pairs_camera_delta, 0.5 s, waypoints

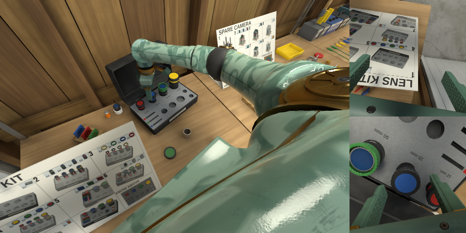R -112 -115 734, 0 57 82, -2 82 -57, 66. L -414 192 252, 0 58 81, -91 34 -24, 110. Base. Head -42 55. Camera 1444, 0 -57 -82

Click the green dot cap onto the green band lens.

R: position x=+47 y=+72 z=-90 rotation rx=-0.1 ry=+0.1 rz=-0.1 grip=+7 | L: position x=+0 y=+0 z=+0 | base forward=+0 left=+0 turn_left=-0.1 | head pan=+0.1 tilt=-0.1
